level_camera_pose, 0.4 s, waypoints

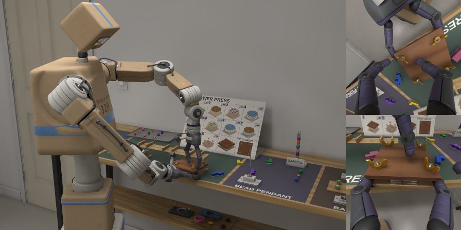R 49 681 1547, 53 37 76, 82 0 -57, 124, tips 0 -71 146, 0 70 146. L 84 624 1522, 0 100 0, -44 0 90, 58, tips 0 38 145, 0 -37 146. Base. Camera 692, 0 26 97, 100 1 0
R512670637553537576582500443124t500500500i500500500 L521656630500600500456500590058t500500500i500500500 B500500500

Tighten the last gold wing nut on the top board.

R512661637554538575582500442126t500495501i500504501 L521636638499600499441500581062t500503501i500498501
